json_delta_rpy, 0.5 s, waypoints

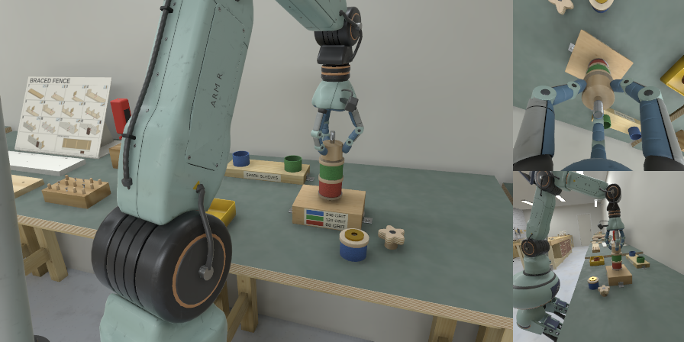R 455 -116 185, 0 0 -100, 0 100 0, 42, tips 0 -29 146, 24 14 146, -26 15 146. Base. Camera -312 -226 458, 86 33 -40, 34 -94 -5

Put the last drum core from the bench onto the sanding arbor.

{"arm": {"position": {"x": 0.0, "y": 0.2, "z": -1.9}, "rotation": {"roll": 0.0, "pitch": -0.1, "yaw": 0.0}, "grip": 0.31, "thumb": {"thumb_x": 0.0, "thumb_y": -2.1, "thumb_z": 0.0}, "index": {"index_x": 2.2, "index_y": 1.1, "index_z": 0.2}, "middle": {"middle_x": -2.0, "middle_y": 1.1, "middle_z": 0.0}}}
